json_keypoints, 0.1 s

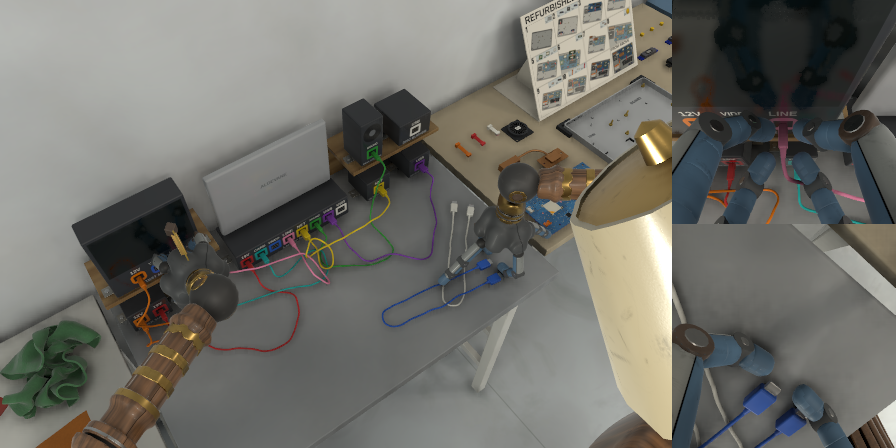R 546 -400 0, 0 0 -100, -99 15 0, 31, tips 0 -26 163, 146 0 157, 0 25 163, -146 0 158. L 855 232 170, 79 0 -61, 43 -71 56, 32, tips 0 26 179, 25 0 179, 0 -26 179, -26 0 179. Base. Camera 87 302 1184, 52 -31 -80, -56 -83 -5
{"right": {"points": [545.9, -400.0, 120.3, 571.2, -403.5, 0.2, 520.4, -395.6, 0.3], "thumb": [0.0, -25.7, 162.7], "index": [146.3, 0.1, 157.1], "middle": [0.2, 25.2, 162.5], "ring": [-146.1, 0.0, 157.5]}, "left": {"points": [760.3, 231.6, 243.4, 866.6, 213.4, 184.8, 844.3, 250.1, 155.9], "thumb": [0.0, 25.6, 178.8], "index": [25.1, 0.0, 178.7], "middle": [0.1, -25.7, 178.5], "ring": [-25.9, -0.2, 179.0]}, "base": [0.0, 0.0, 0.000]}

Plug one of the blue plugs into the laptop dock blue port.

{"right": {"points": [546.9, -389.3, 119.1, 572.3, -393.1, -0.9, 521.3, -385.1, -0.9], "thumb": [0.0, -26.0, 162.9], "index": [146.9, 0.1, 156.4], "middle": [0.2, 25.3, 162.5], "ring": [-146.1, -0.1, 157.9]}, "left": {"points": [752.4, 232.1, 254.8, 858.3, 213.7, 195.5, 836.0, 250.2, 166.7], "thumb": [0.0, 25.4, 178.6], "index": [25.5, -0.3, 178.2], "middle": [0.2, -26.0, 179.0], "ring": [-26.1, 0.0, 179.2]}, "base": [0.1, -0.1, 0.000]}
